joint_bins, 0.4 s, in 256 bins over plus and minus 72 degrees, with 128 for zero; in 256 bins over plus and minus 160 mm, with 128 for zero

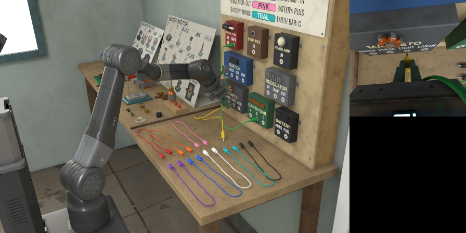R joints -22 39 65 -17 46 30, 739 160 903, 55 0 -83, 0 -100 0, 12. Torso joints 261. Base. Camera -46 -1096 1541, 36 83 -42, 91 -42 -6

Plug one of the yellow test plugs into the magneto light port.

129 130 125 129 129 127 1 128 128 128 128
